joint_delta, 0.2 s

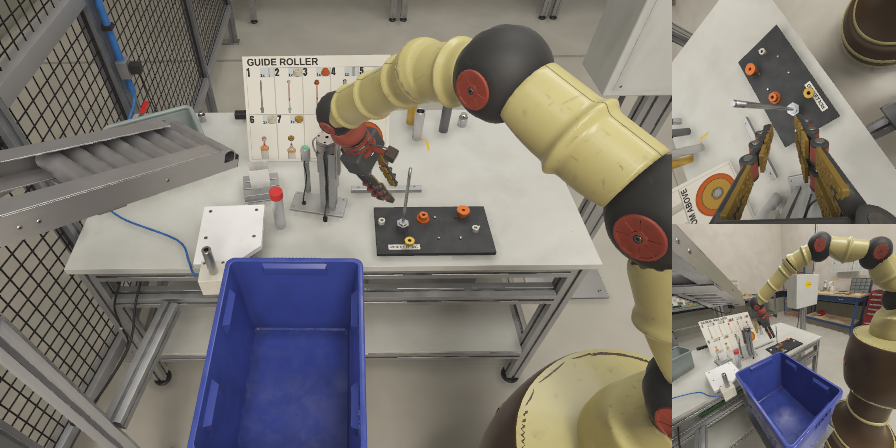R joints -2 38 31 63 -31 59 -3, 708 -99 173, -10 -44 -89, -41 83 -37, 31. Torso joints 242. Base. Camera 94 448 976, 55 -36 -75, -56 -83 -1

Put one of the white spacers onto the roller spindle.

R553576474431656455492500 B500500500
